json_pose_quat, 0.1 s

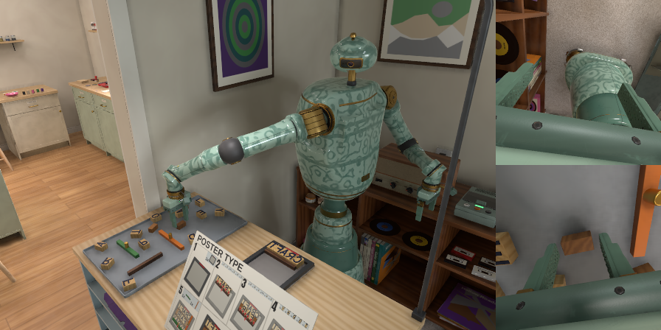R -289 -653 896, 1 0 -100, 20 -98 0, 53. L 330 207 839, 0 0 -100, 0 -100 0, 110. Base. Camera 842 -1202 1711, -70 57 -42, 65 76 -4
{"right": {"position": [-0.289, -0.653, 0.896], "rotation": [0.000, -0.995, -0.098, -0.003], "gripper": 0.053}, "left": {"position": [0.330, 0.207, 0.839], "rotation": [0.000, 1.000, 0.000, 0.000], "gripper": 0.110}, "base": [0.000, 0.000, 0.000]}

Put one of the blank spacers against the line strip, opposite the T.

{"right": {"position": [-0.289, -0.652, 0.893], "rotation": [-0.001, -0.995, -0.098, -0.002]}, "left": {"position": [0.331, 0.207, 0.839]}}
